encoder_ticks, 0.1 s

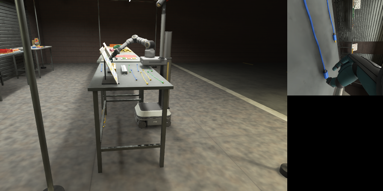R joints -126 -71 -123 95 -133 60 56, 575 -198 852, -5 -63 -78, 100 -9 0, 14, tips 12 21 104, 13 58 106, 5 37 62. Torso joints 576. Base. Camera 526 2427 1203, -15 -94 -31, -99 15 2
616,1238,654,3134,540,2728,2686,14,12,21,104,13,58,106,5,37,62,576,0,0,2048

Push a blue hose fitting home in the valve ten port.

614,1225,629,3127,518,2699,2706,14,12,21,104,13,58,106,5,37,62,575,0,0,2048
